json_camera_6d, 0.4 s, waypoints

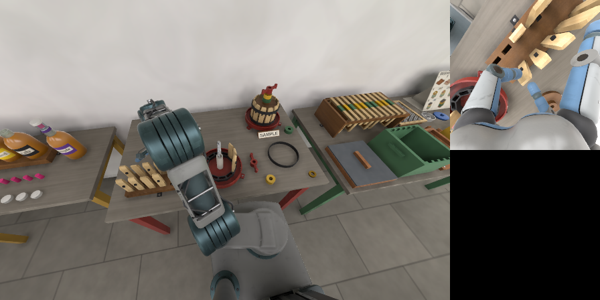R -277 45 718, -11 61 79, -18 -79 58, 23, tips 0 -21 157, 124 0 138, 0 21 157, -124 0 138. Base. Head -12 54. Camera 761, 0 -59 -81
{"arm": {"position": [-0.277, 0.045, 0.718], "rotation": [-0.978, 0.073, -0.197, -0.177, -0.792, 0.585], "gripper": 0.023, "thumb": [0.000, -0.021, 0.157], "index": [0.124, 0.000, 0.138], "middle": [0.000, 0.021, 0.157], "ring": [-0.124, 0.000, 0.138]}, "base": [0.000, 0.000, 0.000], "head": [-0.209, 0.942]}

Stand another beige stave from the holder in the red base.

{"arm": {"position": [-0.277, 0.056, 0.735], "rotation": [-0.977, 0.073, -0.203, -0.179, -0.796, 0.578], "gripper": 0.008, "thumb": [0.000, -0.012, 0.157], "index": [0.124, 0.000, 0.138], "middle": [0.000, 0.014, 0.157], "ring": [-0.123, 0.000, 0.139]}, "base": [0.000, 0.000, 0.001], "head": [-0.208, 0.942]}
